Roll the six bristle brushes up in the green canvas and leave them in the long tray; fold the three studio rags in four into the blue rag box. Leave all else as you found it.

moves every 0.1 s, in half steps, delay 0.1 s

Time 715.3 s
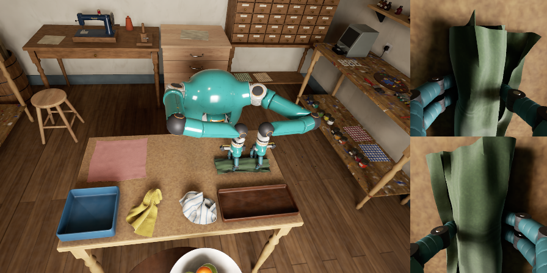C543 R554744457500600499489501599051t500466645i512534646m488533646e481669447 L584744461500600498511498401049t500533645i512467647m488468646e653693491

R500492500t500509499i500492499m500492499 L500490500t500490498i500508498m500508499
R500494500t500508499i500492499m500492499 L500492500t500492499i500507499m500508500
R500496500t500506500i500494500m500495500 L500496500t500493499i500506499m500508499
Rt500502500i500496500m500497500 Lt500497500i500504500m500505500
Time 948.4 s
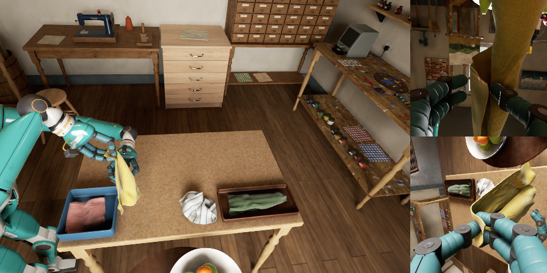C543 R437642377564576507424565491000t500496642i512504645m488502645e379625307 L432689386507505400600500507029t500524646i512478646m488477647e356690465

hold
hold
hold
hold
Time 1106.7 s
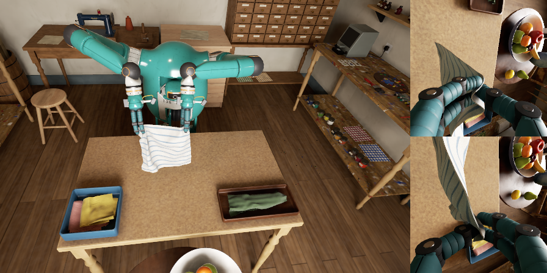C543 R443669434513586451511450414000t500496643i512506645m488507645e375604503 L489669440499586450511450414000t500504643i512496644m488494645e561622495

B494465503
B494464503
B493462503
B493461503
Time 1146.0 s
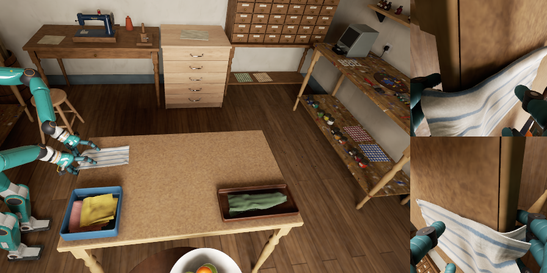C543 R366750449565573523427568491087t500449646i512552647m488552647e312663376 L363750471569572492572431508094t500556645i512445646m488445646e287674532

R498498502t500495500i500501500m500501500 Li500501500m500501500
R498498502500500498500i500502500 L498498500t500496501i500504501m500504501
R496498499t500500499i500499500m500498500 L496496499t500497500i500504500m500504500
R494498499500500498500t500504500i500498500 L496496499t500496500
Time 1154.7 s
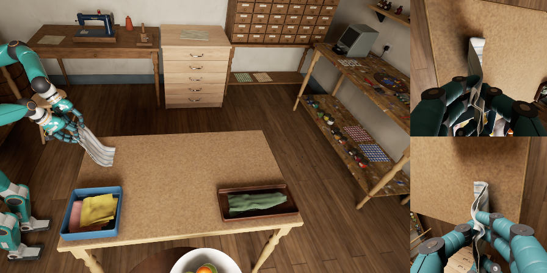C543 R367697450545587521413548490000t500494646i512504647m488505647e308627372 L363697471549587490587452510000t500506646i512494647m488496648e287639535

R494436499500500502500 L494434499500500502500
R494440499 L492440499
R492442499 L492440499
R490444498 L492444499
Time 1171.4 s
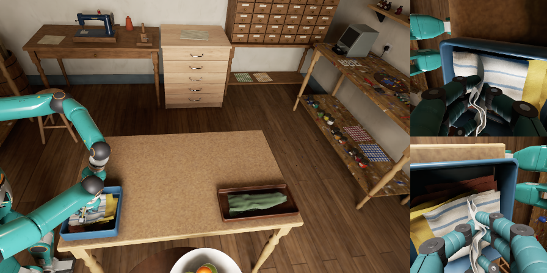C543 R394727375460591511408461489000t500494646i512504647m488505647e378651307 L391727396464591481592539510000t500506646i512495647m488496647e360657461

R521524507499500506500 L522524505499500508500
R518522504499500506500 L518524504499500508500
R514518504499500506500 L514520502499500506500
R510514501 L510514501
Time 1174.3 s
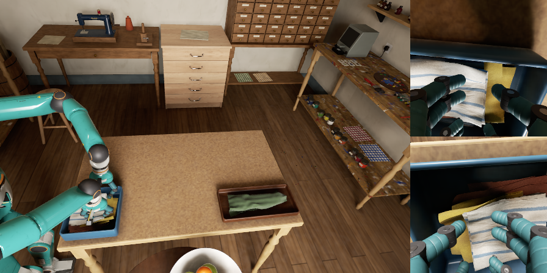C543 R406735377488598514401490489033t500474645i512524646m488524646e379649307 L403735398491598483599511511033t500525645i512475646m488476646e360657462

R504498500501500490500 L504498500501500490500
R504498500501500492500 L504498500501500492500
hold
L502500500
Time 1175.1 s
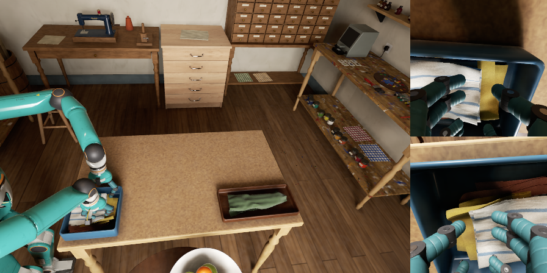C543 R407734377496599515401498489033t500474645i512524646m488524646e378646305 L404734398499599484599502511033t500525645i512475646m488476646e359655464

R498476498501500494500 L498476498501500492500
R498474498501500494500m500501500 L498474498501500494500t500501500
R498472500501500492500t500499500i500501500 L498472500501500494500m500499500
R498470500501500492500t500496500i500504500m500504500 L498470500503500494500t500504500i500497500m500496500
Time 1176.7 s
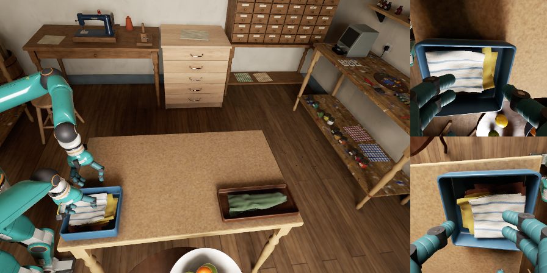C543 R399707369515597518402517489063t500460645i512539646m488539646e370625290 L395707401517597486598484511063t500541645i512461646m488461646e351637475

R496492496 L496490502500500498500
hold
R500500500 L500500500
hold
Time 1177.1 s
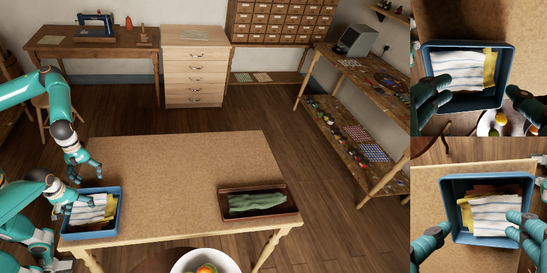C543 R398706368515597518402517489070t500456645i512543646m488543646e370624289 L394705401519597486598483511070t500544645i512458646m488457646e350636475

R498498498t500497500i500503500m500503500 L498500500t500503500i500496500m500497500
R493494495500500498500 L492496503500500498500
R487490490t500497500i500504500m500504500 L485490506t500503500m500496500
R483486488500500496500t500496500i500504500m500505500 L481484508500500496500t500504500i500496500m500495500e487482511
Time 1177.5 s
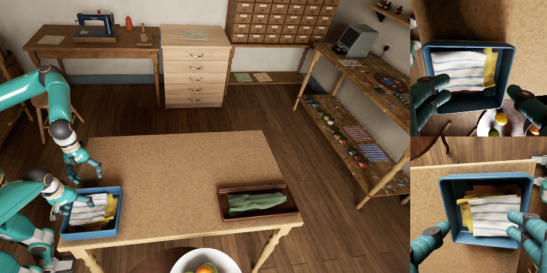C543 R397705367516597518402518489074t500454645i512545646m488545646e369624288 L393705401519597486598482511074t500546645i512455646m488455646e350636476

R480484486500500496500m500504500 L477484507500500496500e484480512
R478482483500500496500t500494500i500506500m500506500 L473482509500500496500t500506500i500494500m500494500
R476480481500500496500t500497500i500503500m500503500 L471480511500500496500t500503500i500497500m500497500
R474480479501500494500t500494500i500506500m500506500 L471478511501500494500t500506500i500494500m500494500
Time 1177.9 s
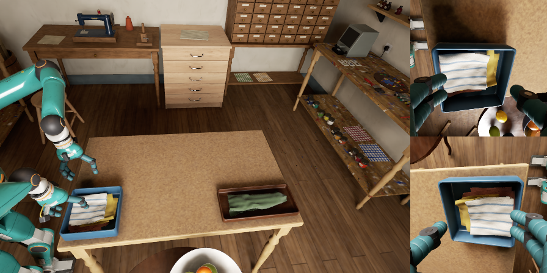C543 R392701363519596518403521489085t500448645i512550646m488551647e365620283 L387700404523596487597478511085t500552645i512450646m488449647e345632480

R472478479501500494500t500498500i500503500m500502500e477476477 L469478510501500494500t500502500i500497500m500498500
R470478478501500494500t500493500i500507500m500507500 L466476512501500494500t500507500i500493500m500493500
R470476478501500494500t500498500i500502500m500502500 L466476512501500494500t500502500i500498500m500498500
R470478478500500496500t500492500i500507500m500507500 L466478512502500496500t500508500i500493500m500493500
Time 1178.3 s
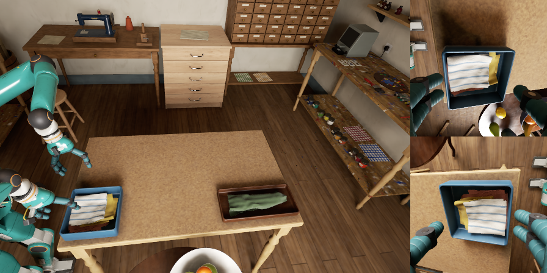C543 R386696359524595519404526489096t500443645i512556647m488556647e360616277 L380695406528595487596474511096t500557646i512444647m488444647e340628484

R472478479500500496500t500498500i500502500m500502500 L468478512502500496500t500502500i500498500m500498500
R472480479499500494500t500492500i500508500m500508500 L469478510501500494500t500508500i500492500m500492500
R472480481499500494500t500498500i500502500m500502500 L469478510501500494500t500502500i500498500m500498500
R474480483500500496500t500492500i500508500m500508500 L471478511500500496500t500508500i500492500m500492500
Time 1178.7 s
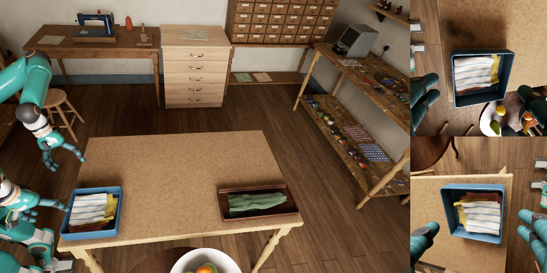C543 R381691355528594519405530489105t500438646i512560647m488561647e356614273 L375691409531594488595470511105t500562646i512439647m488439647e336626487

R476480483500500496500t500498500i500502500m500502500 L473482511500500496500t500502500i500498500m500498500
R480484484500500496500t500493500i500508500m500508500 L477484509t500508500i500492500m500492500
R482486486t500498500i500502500m500502500 L479486508500500496500t500502500i500498500m500498500
R485488488500500498500t500494501i500508500m500508500 L483488506t500506500i500492500m500492500
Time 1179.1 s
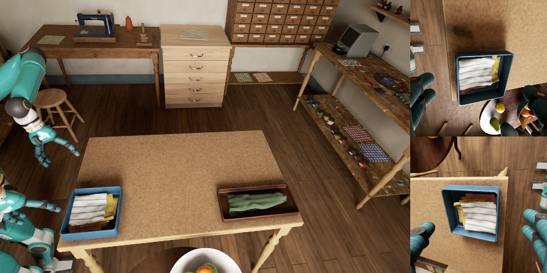C543 R376687351531593520406533490118t500432646i512567647m488567647e352612268 L369687411534593488594467511118t500568646i512433647m488433647e331624490

R489492493t500494500 L487490505t500505500
R495496495t500495500
hold
hold
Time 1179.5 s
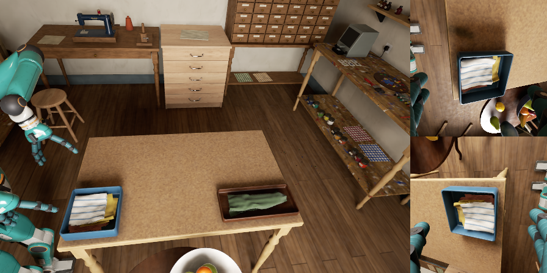C543 R374686350531593520406534490126t500426646i512573647m488573647e349611266 L367685412535593488594466511126t500574646i512427647m488427647e328623491

hold
hold
hold
hold
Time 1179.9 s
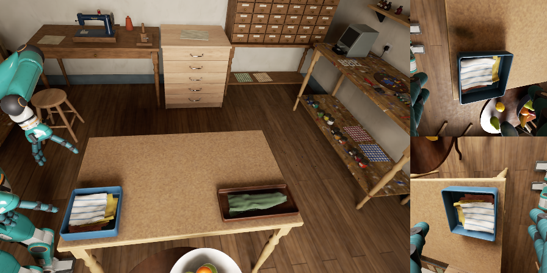C543 R374686350531593520406534489126t500426646i512573647m488573647e349611266 L367685412535593488594466511126t500574646i512427647m488427647e328623491

hold
hold
hold
hold
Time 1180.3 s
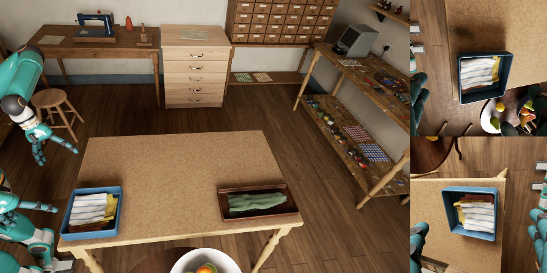C543 R374686350531593520406534489126t500426646i512573647m488573647e349611266 L367686412535593488594466511126t500574646i512427647m488427647e328623491

done
